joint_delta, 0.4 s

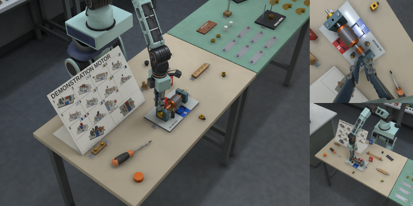R joints 16 43 -2 99 2 38 -85, 517 -155 89, 0 0 -100, 91 -41 0, 16. Torso joints 413. Base. Camera 1245 -1118 1301, -44 56 -71, 79 62 0

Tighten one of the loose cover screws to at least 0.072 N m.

R600508632498354509068499 B500500500
